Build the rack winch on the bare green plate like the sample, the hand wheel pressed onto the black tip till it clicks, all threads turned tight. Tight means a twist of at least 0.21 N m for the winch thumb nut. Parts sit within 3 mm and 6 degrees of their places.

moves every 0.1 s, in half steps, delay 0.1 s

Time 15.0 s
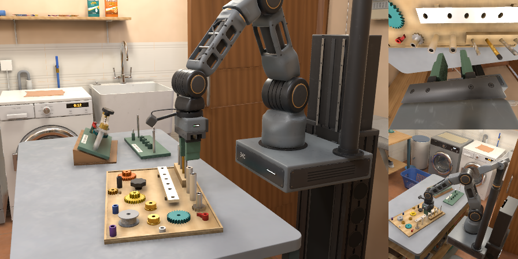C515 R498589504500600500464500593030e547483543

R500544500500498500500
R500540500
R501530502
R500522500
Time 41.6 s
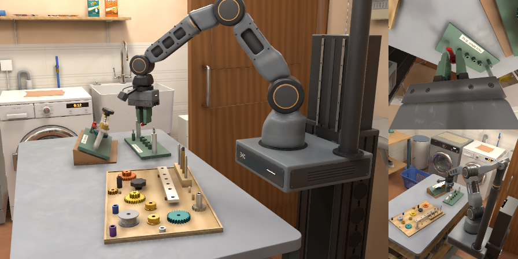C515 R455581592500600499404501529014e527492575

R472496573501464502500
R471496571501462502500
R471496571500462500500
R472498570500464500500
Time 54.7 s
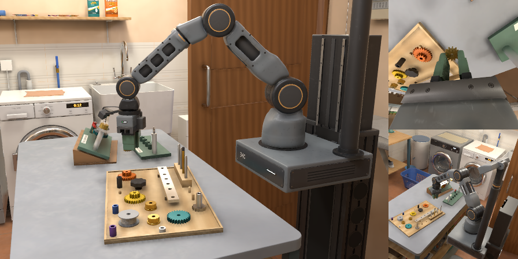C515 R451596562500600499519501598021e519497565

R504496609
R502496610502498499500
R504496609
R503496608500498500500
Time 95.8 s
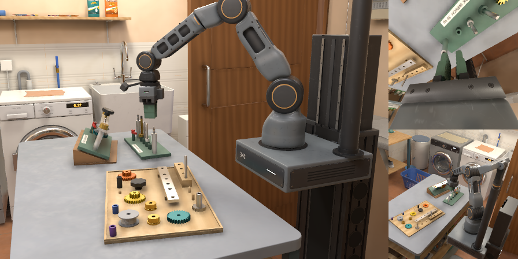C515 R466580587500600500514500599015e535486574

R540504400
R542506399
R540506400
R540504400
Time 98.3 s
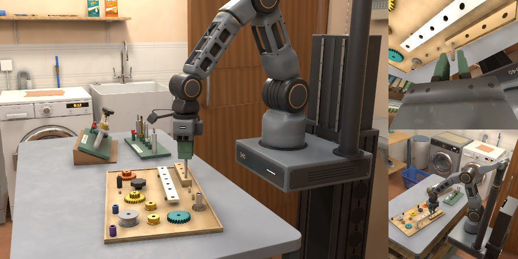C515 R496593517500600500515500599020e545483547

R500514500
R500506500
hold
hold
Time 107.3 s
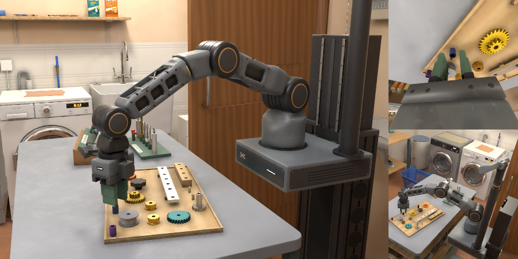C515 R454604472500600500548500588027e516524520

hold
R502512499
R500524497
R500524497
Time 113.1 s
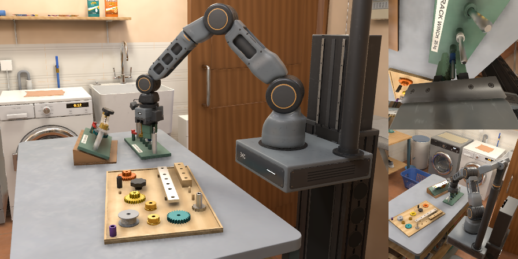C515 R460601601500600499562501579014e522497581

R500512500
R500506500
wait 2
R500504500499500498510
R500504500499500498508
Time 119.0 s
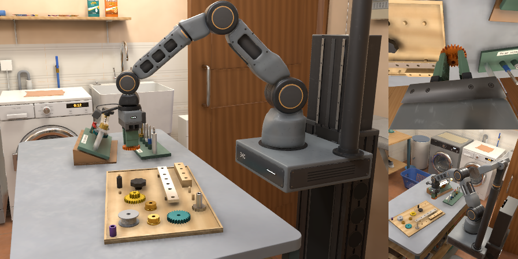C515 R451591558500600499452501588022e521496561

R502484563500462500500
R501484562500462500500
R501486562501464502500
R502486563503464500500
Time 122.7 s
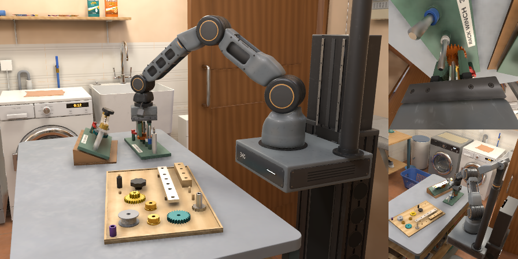C515 R453602618500600500402500480022e517506590

hold
hold
R500504500500500500510
R500504500500500500508
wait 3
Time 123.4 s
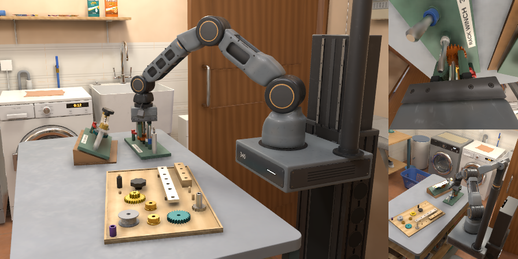C515 R453603618500600500402500480030e517506590

hold
R502484499
R500460500
R499432496
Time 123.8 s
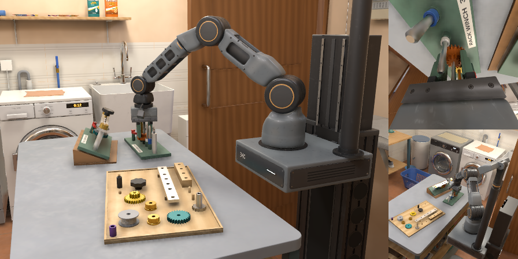C515 R453600618500600500402500480030e519504589

R500410490
R502410469
R504430435
R504458408499502498505
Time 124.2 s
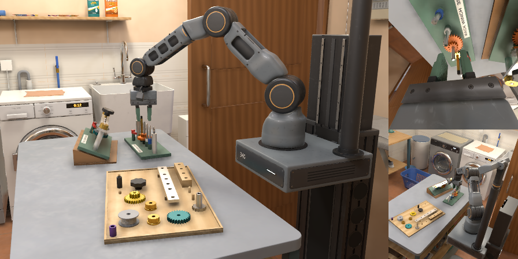C515 R454582613499600500402499480030e525495583

R506482394
R507500392500502500500
R506512394500502500500
R506518394500502500500
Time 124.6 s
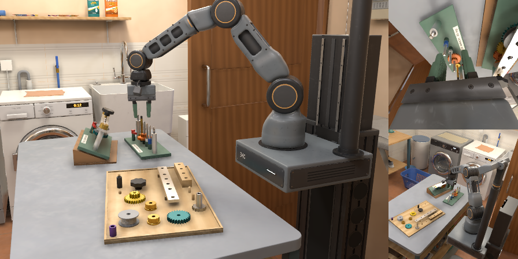C515 R455579590500600500402500482035e529490573

R507520392
R507520392498502501500
R507522392
R506524394499502498500
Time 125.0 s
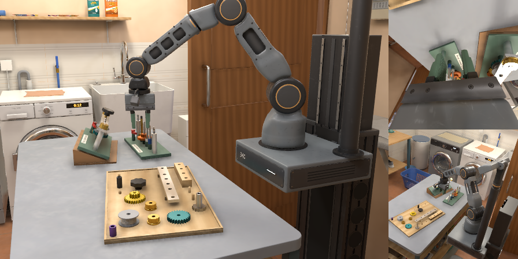C515 R457584566499600500401499483035e529490564

R506524394499504498500
R506522391
R507522395
R507522395500502500500
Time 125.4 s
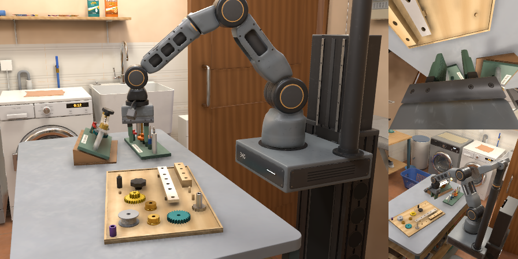C515 R459589539500600500401500485035e526492554

R506522394
R506522394498502501500
R507522395
R507522395498502501500
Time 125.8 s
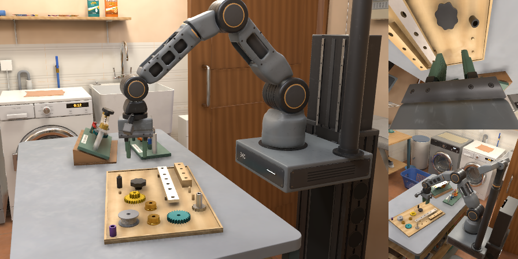C515 R460594518500600500401500487035e524497543

R506522394500502500500
R506526401
R506528421
R504526445498502501500
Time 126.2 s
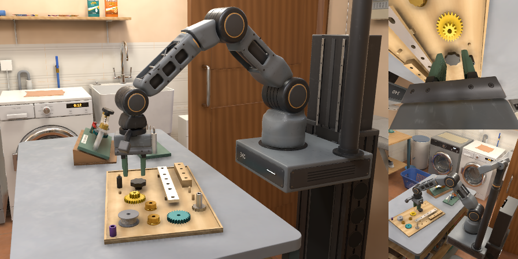C515 R462599496500600501401500488035e522505532

R501522472
R498514491
R500506500
hold
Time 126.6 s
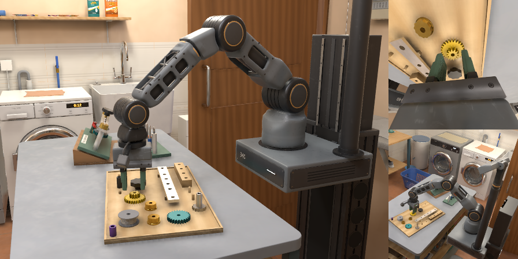C515 R462603491500600500401500489035e521507530

hold
R498500501
R501508502499500498500
R504520502
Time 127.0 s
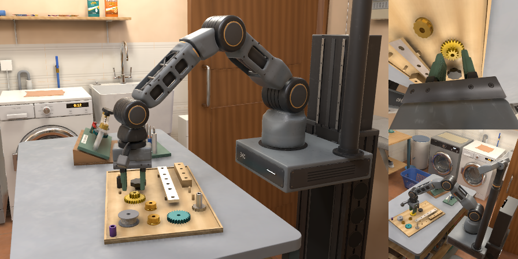C515 R462604491500600500401500489035e521508530

R504526502
R501524502
R500516500
hold
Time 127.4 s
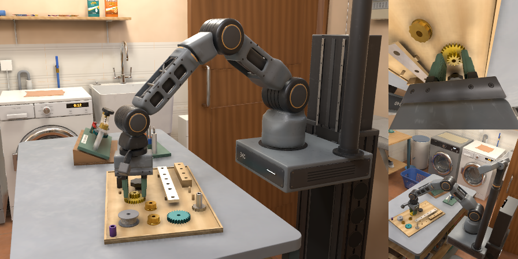C515 R463609491500600499401500489035e519510529

hold
R500500500500500500465
hold
hold
hold
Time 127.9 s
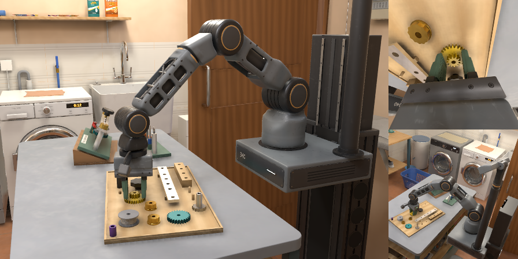C515 R463609491500600499401500489024e519510529

hold
hold
R500496503
R500480510
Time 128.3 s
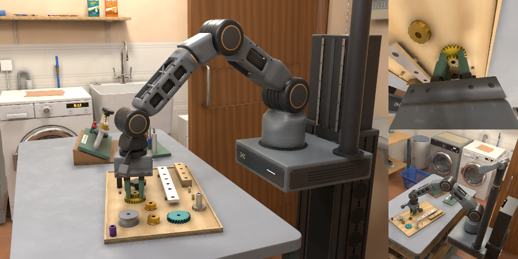C515 R463609491500600499401500489022e519510529

R499460523
R497452552500498500500
R495454581
R494460596500498500500
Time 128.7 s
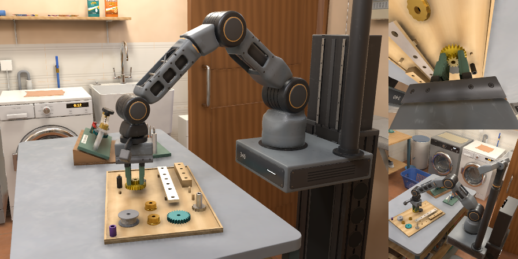C515 R462600502500600499401500488022e522502536

R497470600
R497476600502498499500
R495476601502496499500
R495474601
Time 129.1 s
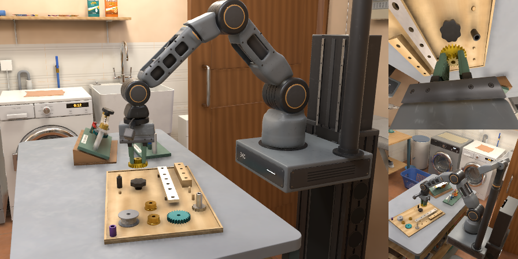C515 R461593524500600499401500486022e525495547

R495474601500498500500
R495476601500498500500
R495476601
R495476601503498500500
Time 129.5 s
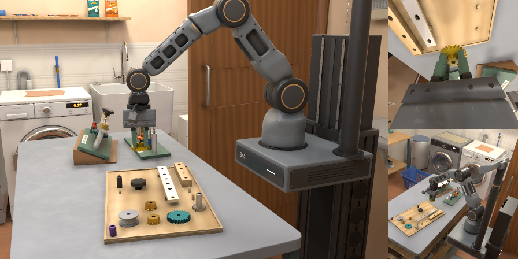C515 R460588546500600498401500485022e528490557

R495474601503496500500
R494474599
R495476601500498500500
R495476601500498500500
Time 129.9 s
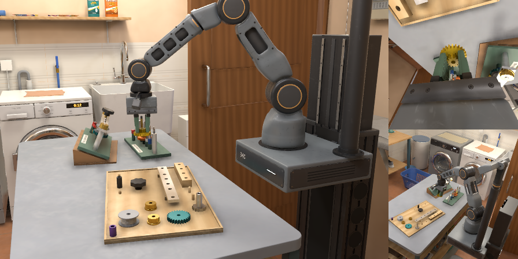C515 R459582571500600499402500482022e530489566

R495476601500498500500
R494476602
R495480601502498499500
R495490601502496499500
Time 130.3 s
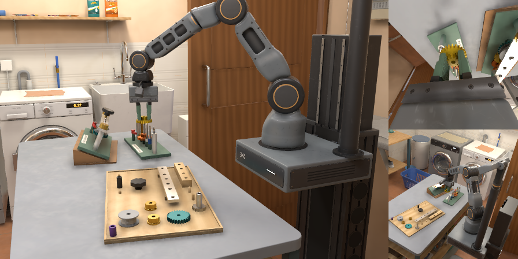C515 R457577594500600499402500480022e530489575

R496502598
R497520577501498502500
R498534551
R498530524
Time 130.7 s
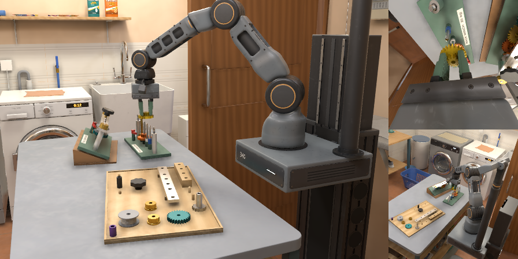C515 R457581608500600499402500479022e527493582

R499520508
R500512500
hold
hold
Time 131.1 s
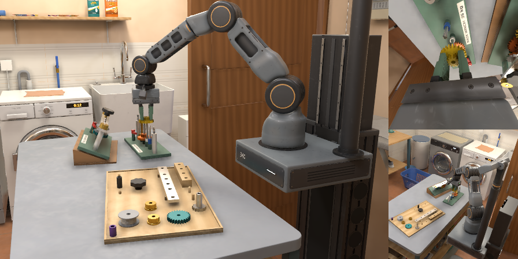C515 R457584609500600499402499479022e526495583

R500498500
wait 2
R502502499
R503506498499498498500
R502510499
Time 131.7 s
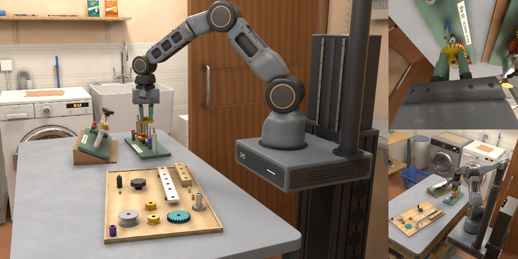C515 R457584609500600499402500478022e526495583

R500514500500500500500
R500518500
R502524499
R500532500
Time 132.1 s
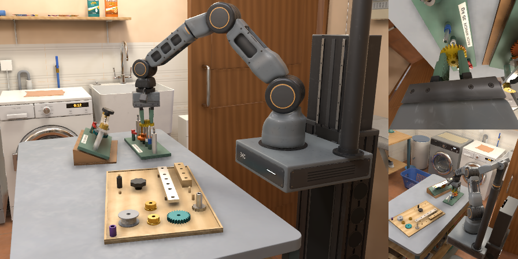C515 R457589609500600499402500478022e525496583

R500536500
R500538500
R502538499
R502530499
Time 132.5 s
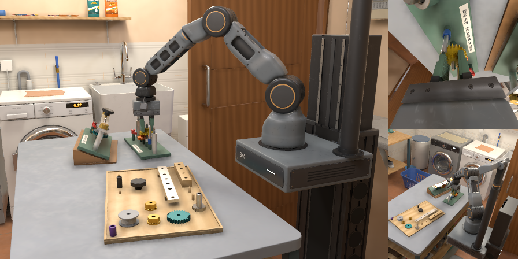C515 R457597609500600499402500478022e521499585

R500520500
R500512500
R500506500
hold
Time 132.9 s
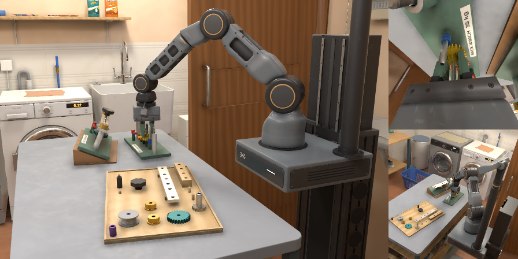C515 R457600609500600499402500478022e520500585

hold
R500502500500500500510
R500502500500500500508
hold
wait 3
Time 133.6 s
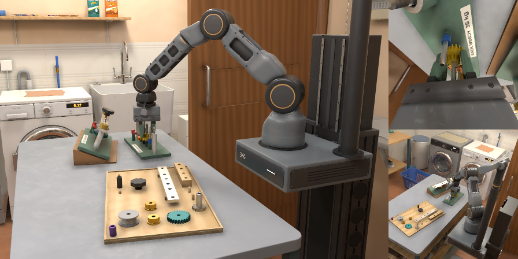C515 R457600609500600499402500478032e520501585

R500486500
R500464500
R503438490500498500500
R505420474500496500500
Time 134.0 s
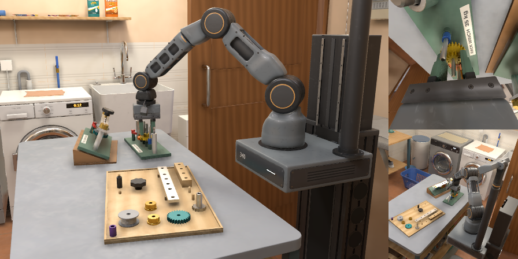C515 R457593608500600499402500478030e523497584

R511426447500492500500
R517450422500486500500
R522474406499484498533
R523490401499484498500
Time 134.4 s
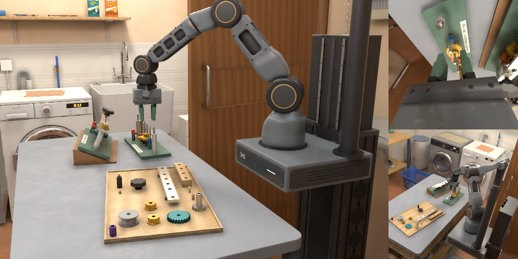C515 R461581593500600499405500469030e532489575

R523504401500484500500
R524512398500482500500
R524514398500482500500
R523516401500484500500
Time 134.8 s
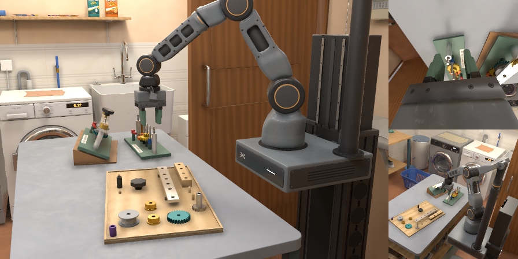C515 R466583570500600500410500457056e536485566

R523518401499484498500
R523518401497482500500
R524518398498482501500
R524518398500484500500
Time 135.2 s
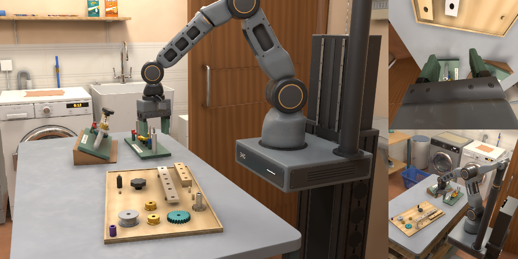C515 R471586551500600500415500447063e537485559

R522518399499484498500
R523518401499482498500
R523518401498482501500
R524518398498484501500
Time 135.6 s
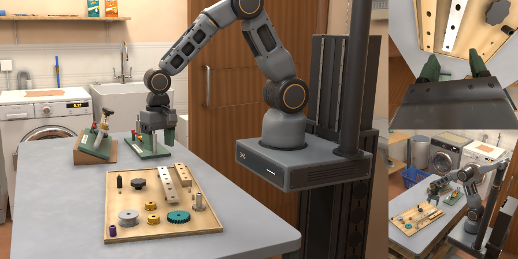C515 R477590529500600500423500436063e537486550

R523518401499484498500
R523520401499484498500
R522518399498484501500
R524518398498482501500
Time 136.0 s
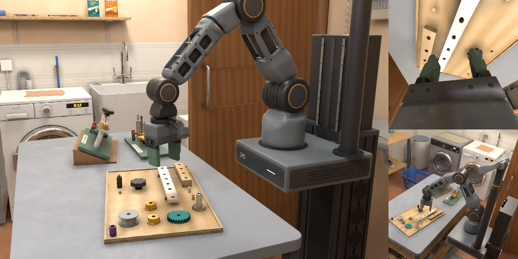C515 R483595503500600500433500426063e536490539

R523518401499482498500
R523518401499484498500
R522518399498484501500
R523520401498484501500
